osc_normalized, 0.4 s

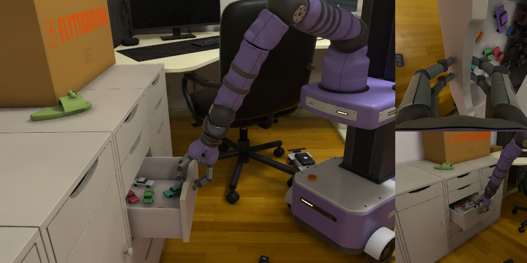R 615 -114 435, 34 -25 -91, 72 -56 42, 27, tips 18 -20 147, 18 23 147, -18 23 147, -18 -22 147. Camera 1090 734 1032, -47 -78 -40, -84 54 -5

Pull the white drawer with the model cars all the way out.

[-0.197, 0.155, 0.003, 0.000, 0.000, 0.001, 0.66, 0.000, 0.009, -0.005, 0.000, 0.012, 0.001, 0.000, 0.012, 0.001, 0.000, 0.036, 0.000]
